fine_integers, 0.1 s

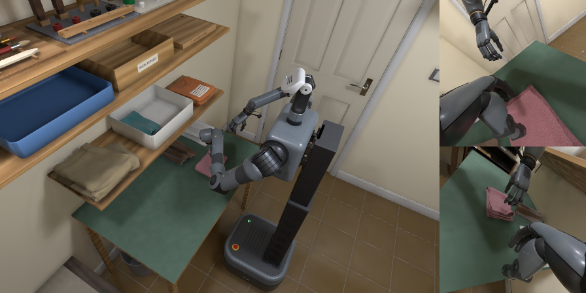R 429 -359 95, 1 0 -100, 58 81 0, 36, tips 17 20 124, 26 73 124, 6 73 124, -15 73 121. L 471 -98 90, -1 11 -99, 1 99 11, 61, tips 17 -8 124, 27 -85 125, 6 -86 124, -16 -86 121. Base. Camera -58 998 1365, 29 -64 -71, -88 -47 7
42883,-35909,9502,9557,29827,-27,3649,1706,2031,12352,2595,7340,12443,560,7322,12406,-1495,7329,12056,47053,-9764,9026,-80,-31302,-1674,6076,1690,-815,12373,2705,-8510,12451,560,-8571,12430,-1607,-8579,12101,0,0,0

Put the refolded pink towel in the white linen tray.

42844,-36117,9483,9582,29814,-23,3675,1697,2043,12352,2584,7331,12443,560,7304,12401,-1512,7324,12060,46992,-13572,6612,-351,-31323,-1811,6085,1700,-808,12373,2660,-8534,12450,560,-8589,12433,-1655,-8604,12100,-3,0,0
